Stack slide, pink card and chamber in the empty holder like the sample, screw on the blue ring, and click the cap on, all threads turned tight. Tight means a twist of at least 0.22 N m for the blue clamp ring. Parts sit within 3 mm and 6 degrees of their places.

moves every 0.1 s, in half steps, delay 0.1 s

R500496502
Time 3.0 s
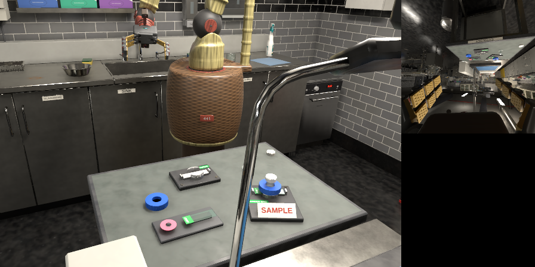C524 R451550530517541410598506521132e487429604

B503500500
B512500500
R502498502 B523500500
B533500500
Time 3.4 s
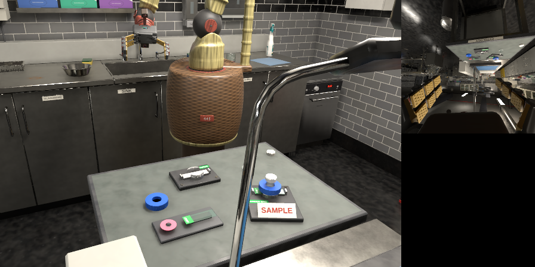C524 R451549527517541410598506521132e487429600

B539500500
B541500500
B538500500
B531500500
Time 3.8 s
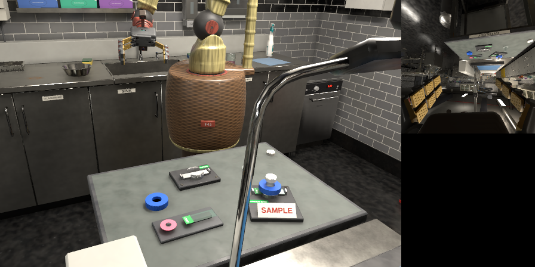C524 R452550509517541411598506521132e488429584

B521500500
hold
hold
hold
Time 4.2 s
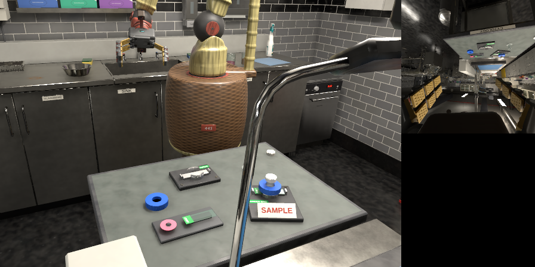C524 R452550505517541410598506521132e489429579

hold
hold
hold
hold
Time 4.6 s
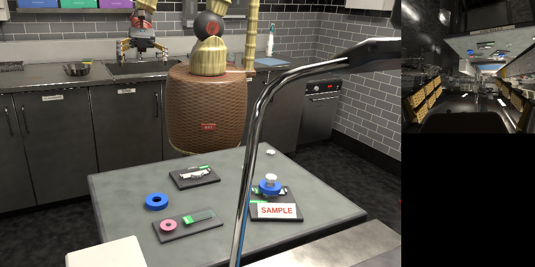C524 R452550505517541410598506521132e488429579

hold
hold
R504498499501494506460
R509500493502486512460
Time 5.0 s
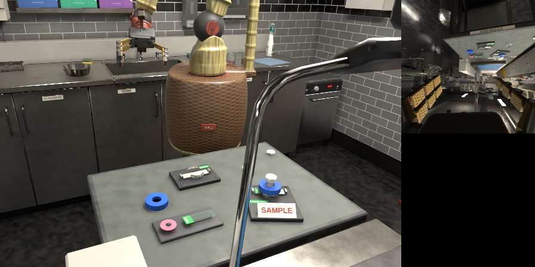C524 R452550505517542411597507522132e489429579

R516502486503472524460
R521502479503458536500
R524504472503442548460
R528506468500430557460
